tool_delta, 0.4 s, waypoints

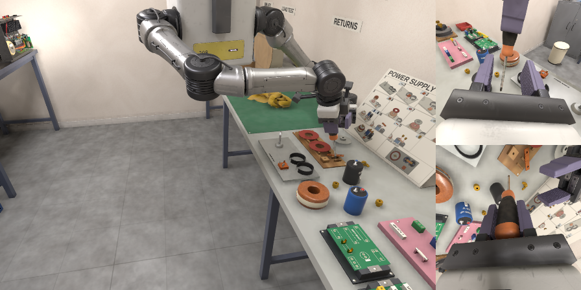R 349 381 746, 35 91 22, 40 -36 84, 29. L 404 413 829, -50 1 -87, -85 21 49, 46. Base. Camera 1429, 0 52 85, 100 0 0

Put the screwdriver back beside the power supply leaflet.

R499500499500500500471 L500500577500500499500 B500500500
